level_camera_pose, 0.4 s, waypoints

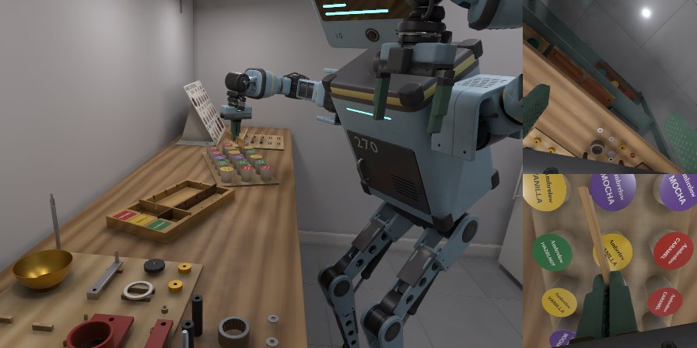R -85 313 1383, -1 100 1, -88 -1 -48, 3. L 249 94 620, 0 100 0, 45 0 -89, 110. Base. Camera 421, 2 31 95, 100 -5 0
R479578596499600501412499452003 L562523405500600500545500411110 B500500500

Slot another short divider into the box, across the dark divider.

R468578560498600499423498436000
